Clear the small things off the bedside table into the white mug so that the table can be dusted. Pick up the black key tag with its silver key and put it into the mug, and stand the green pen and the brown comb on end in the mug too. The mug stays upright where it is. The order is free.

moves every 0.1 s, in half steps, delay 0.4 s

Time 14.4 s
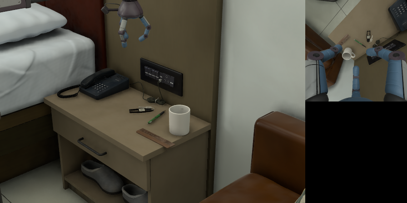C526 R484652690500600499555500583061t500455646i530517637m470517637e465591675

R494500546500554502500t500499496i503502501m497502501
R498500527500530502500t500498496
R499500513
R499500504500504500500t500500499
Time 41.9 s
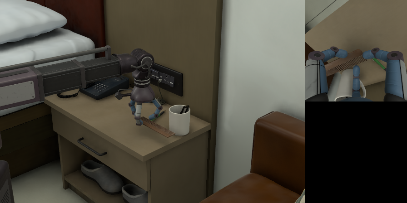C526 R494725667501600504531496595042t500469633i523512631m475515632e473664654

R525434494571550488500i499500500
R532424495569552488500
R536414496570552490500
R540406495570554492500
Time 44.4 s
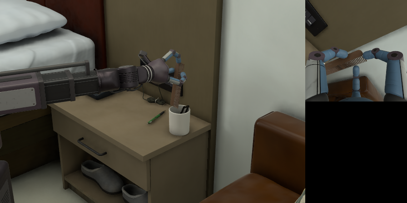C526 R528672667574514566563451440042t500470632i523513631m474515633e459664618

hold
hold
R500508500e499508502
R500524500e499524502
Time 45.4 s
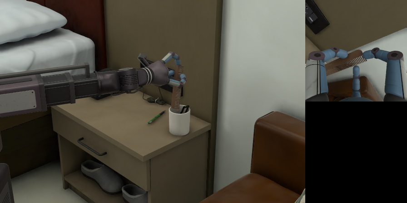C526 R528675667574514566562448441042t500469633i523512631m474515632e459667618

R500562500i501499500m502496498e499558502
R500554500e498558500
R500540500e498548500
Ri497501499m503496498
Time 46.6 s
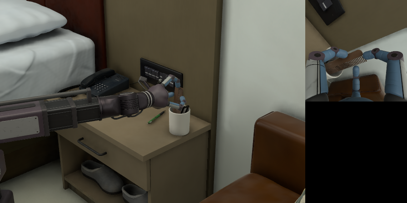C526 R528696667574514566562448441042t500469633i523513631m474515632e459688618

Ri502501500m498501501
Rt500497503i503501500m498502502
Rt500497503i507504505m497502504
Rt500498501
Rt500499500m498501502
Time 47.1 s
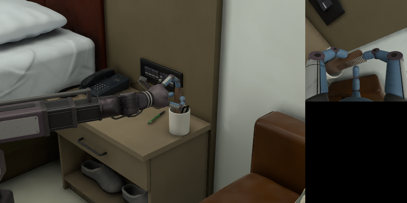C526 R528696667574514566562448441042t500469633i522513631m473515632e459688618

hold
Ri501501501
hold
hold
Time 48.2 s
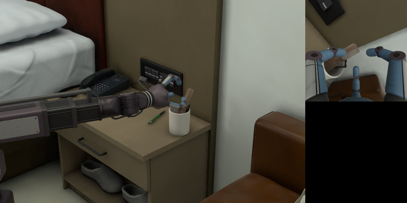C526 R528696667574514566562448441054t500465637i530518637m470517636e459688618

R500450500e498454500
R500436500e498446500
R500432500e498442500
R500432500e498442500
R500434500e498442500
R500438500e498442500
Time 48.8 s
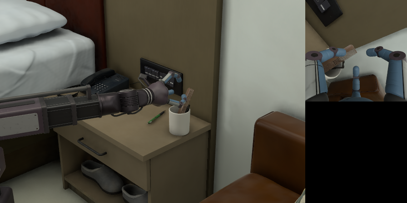C526 R528692667574514566562448441054t500465637i530518637m470517636e459684618

R500448500e499442502
R500464500e499458502
hold
hold
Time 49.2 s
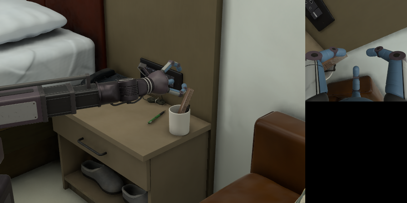C526 R528682667574512566562448441054t500465637i530518637m470517636e459674618

hold
R497502503498500499500m500500499
R485510514484492493500t500507496i495497496m505497496
R469522526468482485500t500511496i491494496m509495497
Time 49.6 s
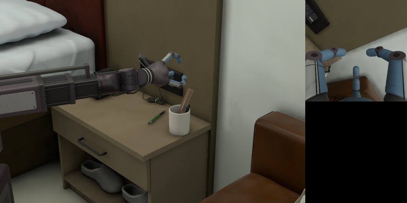C526 R528675667574514566562448441054t500465637i530518637m470517636e459666618

R454540539447466475500t500505498i493496498m507496498
R445556548431456467500t500496501i501500499m500500499
R444570552422448463500t500500499i499499499m502499499
R446578549419442461500t500499500i494497497m505497498
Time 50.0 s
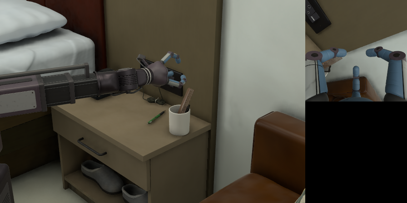C526 R527676668573515567562444445048t500469635i528516635m472516634e458666619

R449582547420438463500t500508497i484491491m515491492
R451584544422436465500t500501499i498499500m501499500
R453586544424432466500t500503499i500500501m500500501
R455586543424430466500i507504504m494504504
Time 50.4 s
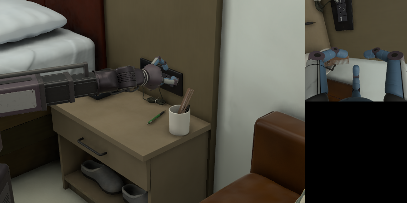C526 R517685676559531575558419488040t500471633i524514633m477514632e457666621

R460584540427426468500t500502501
R465580535430424471500
R477578526431422475500
R486574518431422477500
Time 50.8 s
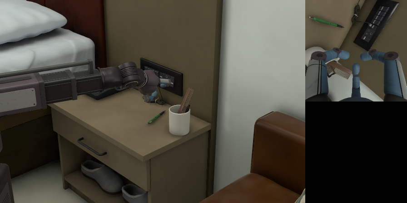C526 R508700684540554574533416543029t500474632i518510631m482510631e460666627

R494568512431420479500
R500560508432418483500
R503552505433416487500
R503542505435416492500
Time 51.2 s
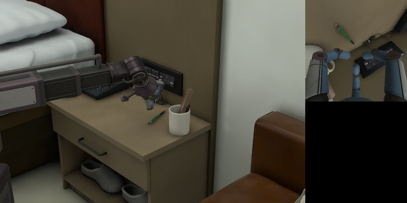C526 R503714689521577560492440580032t500476633i521512632m479512632e466666639

R501530506440424497500
R501518506447434500500
R501510504459448501500
R500504502472464502500
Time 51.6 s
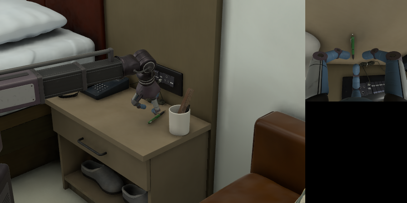C526 R502724689508594533448476582032t500476633i521512632m479512632e475666655

R500502502484478502500
hold
hold
hold
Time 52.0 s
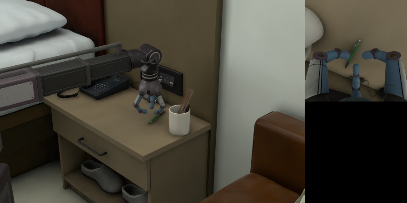C526 R502728689501600505420497560032t500476633i521512632m479512632e481666671

hold
R500504500
R500516500e500518500
R500536500e500534500
R500552500e500548502
R500558500e500556502
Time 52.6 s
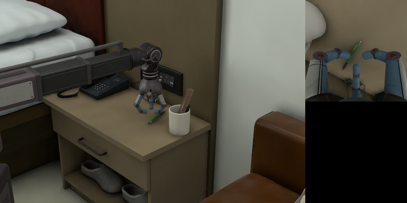C526 R502728689500600500416500555032t500476633i521512632m479512632e481666675

R500552500e500552502
R500536500e500536502
hold
hold
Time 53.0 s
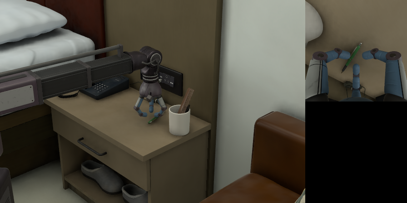C526 R502732689500600500416500555032t500476633i521512632m479512632e481671675

Rt500499501i500500501m499500501
Ri500500502
Rt500499502m499500502
hold
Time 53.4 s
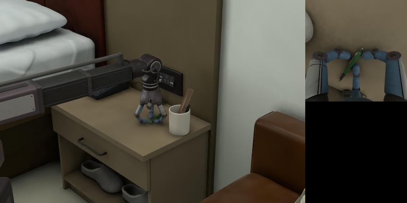C526 R502739689500600500417500555032t500476632i521512631m479512632e481678675

Rt500502502i499499502m501499502
Rt500504501i497498501m503498501
hold
Rt500503501i497498501m503498501
Ri497499502m503498502
Rt500502502i497499502
Ri497499502m503499502
Rt500503501i497498501m503498501
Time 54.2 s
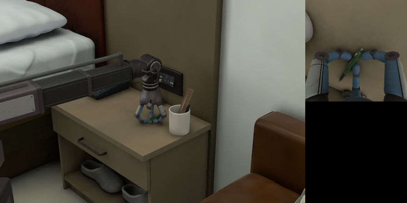C526 R502739689500600500416500555025t500480631i518510631m482510631e481678675

Ri497498501m503498501
Rt500500501i497498501m503498501
Rt500497501m503498501
Ri497498501m503498501
hold
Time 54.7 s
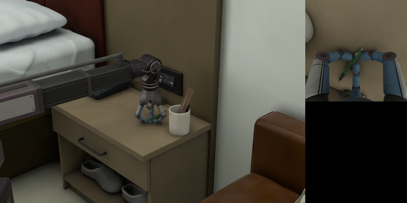C526 R502739689500600500417500555019t500482631i515509631m485508631e481678675

Ri497499502m503499502
Ri497499502
Ri497499502m503499502
R502502500i497499501m503499501
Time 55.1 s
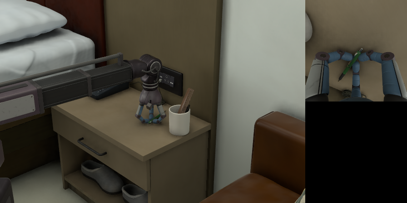C526 R502739689500600500416500555014t500481631i512507631m488506631e481678675

Ri497498501m503498501
Rm503498501
Ri497498502
Rm503498502
Ri497498501m503498501
Ri497498501
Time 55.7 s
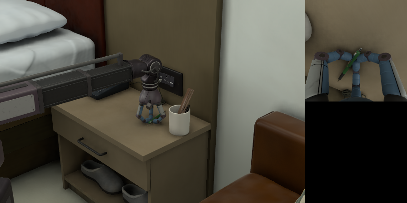C526 R502739690500600501416500555010t500480631i508505631m492505631e481678675

Rt500501501i500500501m500500501
Rt500504499i497498498m503499498
Rt500506498i494496496m506497496
Rt500507497i492495494m508495494
hold
Rt500506498i492495495
hold
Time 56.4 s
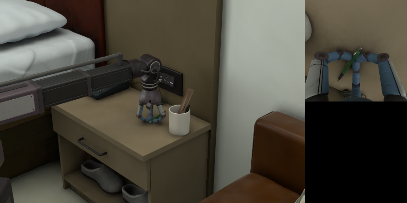C526 R501739690500600501416500555008t500480631i507504631m493504631e481678675

hold
R502498500
R502488500e502488501
R502472500e502470501
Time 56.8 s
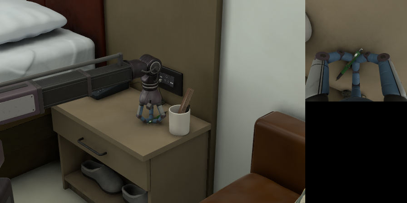C526 R502739689500600500416500555006t500482630i507505630m493503631e481678675

R502452500e502456501
R500442500e500446502
R500444500m509496494e500444502
R500456500e500456502
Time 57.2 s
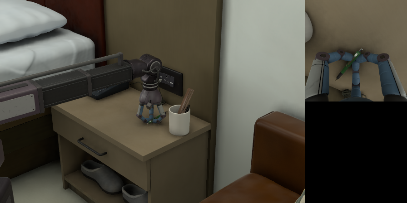C526 R502738689500600500417500555006t500482631i506504631m493503631e481677675

R500474500
hold
hold
hold
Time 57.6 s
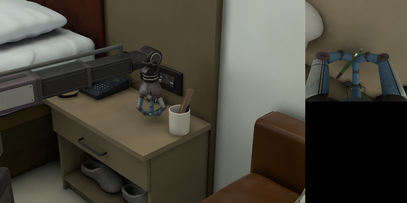C526 R502730689500600500417500555006t500482631i506504631m493503631e481669675

R500500500504518493500
R498500500509536486500
R496496499519562477500
R495490497528578471500
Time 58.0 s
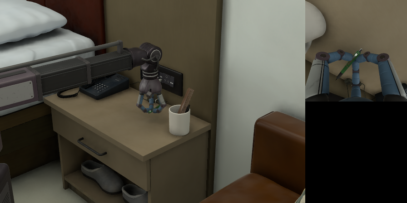C526 R502728689500600500416500555006t500482631i506504632m493503632e481666675

R495482497536590471500
R495476497543592474500
R498472499548592479500
R497468497553592482500
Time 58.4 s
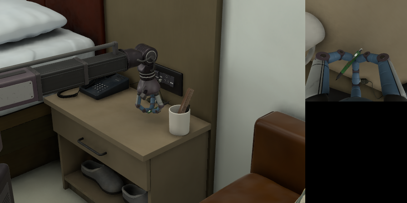C526 R502727690509599506431502573006t500482631i506504632m493503632e477666673

R501462496558590485500
R504458493563586488500
R510452491568584491500i492495494m510497493
R518448488572580492500
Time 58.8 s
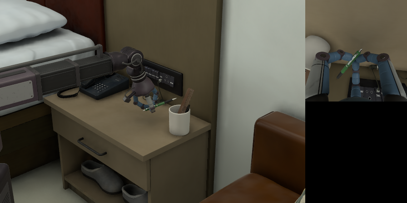C526 R502723689531593519477488597006t500482631i506504632m493503632e464666664

R523444484575578495500
R528440481579574496500
R532436480582570500500
R536434479586566501500
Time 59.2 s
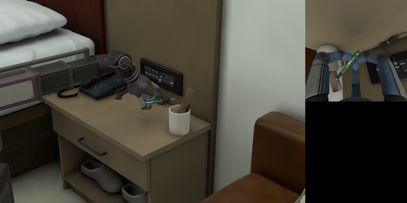C526 R504716689550581530523454586006t500482631i506504632m493503632e454666656

R536430479589560502500
R536428479591556504500
R538428479594552507500
R540432478597548511500
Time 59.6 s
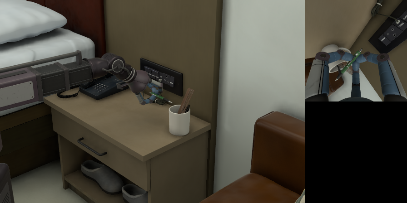C526 R509706686566564539550424541006t500482631i506504632m493503632e448666649

R542440478596544517500
R546448477595542521500
R553464473585538523500
R557478472573534524500
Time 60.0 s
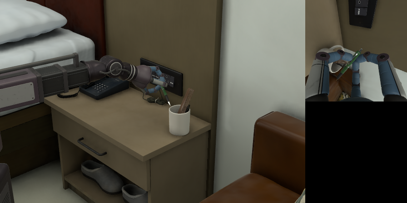C526 R516693683578544544557420481006t500482631i506504632m493503632e446666643

R555490473550524519500
R548496477529516512500
R531498485
hold
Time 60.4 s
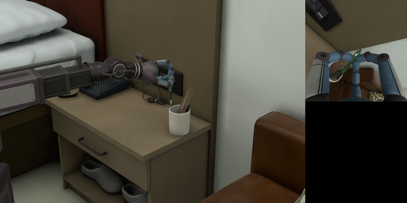C526 R524685679584531544554451432006t500482631i506504632m493503632e449666639

hold
Rt500504498m510497492
hold
hold
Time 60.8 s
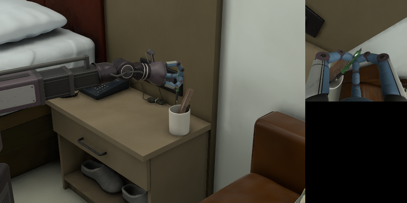C526 R531684675586529542550467420006t500482631i506504632m493503632e456666638

R494500499t500505499i491494494m511497492
R489500498
R490500500
R494500499t500506497m508495494
hold
R498500500
